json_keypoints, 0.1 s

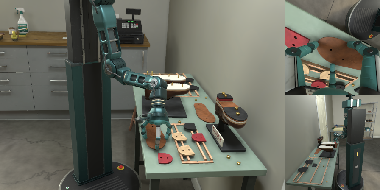R 472 62 25, 0 0 -100, -85 53 0, 89, tips 0 -52 152, 46 27 152, -47 27 153. Base. Camera 1266 -563 657, -76 52 -39, 55 83 3
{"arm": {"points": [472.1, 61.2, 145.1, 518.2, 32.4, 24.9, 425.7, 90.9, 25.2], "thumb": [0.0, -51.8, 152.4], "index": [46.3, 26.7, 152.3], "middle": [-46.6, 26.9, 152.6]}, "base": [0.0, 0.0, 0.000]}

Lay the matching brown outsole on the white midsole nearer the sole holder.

{"arm": {"points": [472.1, 61.2, 160.0, 511.9, 36.5, 39.9, 432.1, 86.9, 40.2], "thumb": [0.0, -51.7, 151.8], "index": [37.4, 21.8, 151.3], "middle": [-38.6, 21.9, 151.6]}}
